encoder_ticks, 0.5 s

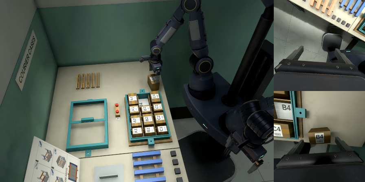R joints 17 7 -27 131 -22 31 -16, 244 -395 108, 0 0 -100, -16 -99 0, 110. L joints -17 -14 -21 113 -26 80 1, 288 332 311, 0 0 -100, 0 -100 0, 110. Torso joints 577. Base. Camera 820 522 1135, -30 -60 -74, -90 45 0
2245,2127,1743,3540,1795,2395,1865,110,1851,1885,1805,3333,1756,2960,2058,110,577,0,0,2048

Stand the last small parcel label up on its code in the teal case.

2289,2223,1747,3546,1828,2287,1830,110,1851,1885,1805,3333,1756,2960,2058,110,577,0,0,2048
